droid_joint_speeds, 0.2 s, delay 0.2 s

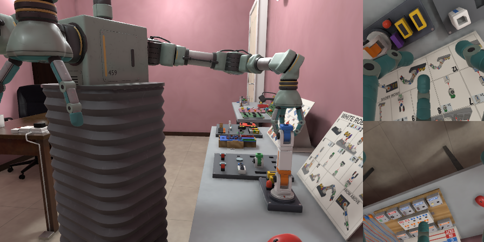R joints 101 80 -85 130 -123 126 126, 329 -381 349, 0 0 -100, 49 87 0, 142, tips 0 -82 147, 71 41 147, -71 41 147. L joints 79 42 -82 76 116 -106 2, 580 308 207, 1 -2 -100, -43 90 -2, 49, tips 0 52 146, 20 -12 147, -20 -11 146. Torso joints 423. Base. Camera 763 -602 413, -56 81 -18, 82 57 -2

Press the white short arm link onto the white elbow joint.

[0.00, 0.00, 0.00, 0.00, 0.00, 0.00, 0.00, 0.00, 0.000, 0.000, 0.000, 0.000, 0.000, 0.000, 0.000, 0.000, 0.000, -0.38, -0.01, 0.08, -0.36, -0.31, 0.37, -0.50, 0.65, 0.000, 0.000, 0.000, 0.000, 0.000, 0.000, 0.000, 0.000, 0.000, 0.000, 0.000, 0.000, 0.00]
